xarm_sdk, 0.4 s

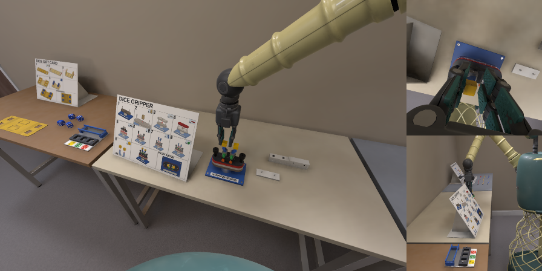R 622 -43 176, 1 -4 -100, -21 -98 4, 26. Base. Camera 134 7 605, 76 7 -65, 9 -100 0
arm.set_servo_cartesian([621.8, -42.6, 176.3, 177.9, -0.9, -12.0])
arm.set_gripper_position(197)
base.move(0.0, 0.0, 0.0)

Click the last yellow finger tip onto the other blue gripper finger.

arm.set_servo_cartesian([622.9, -36.1, 182.4, 177.7, -0.9, -12.0])
arm.set_gripper_position(195)
base.move(-0.1, 0.0, 0.0)
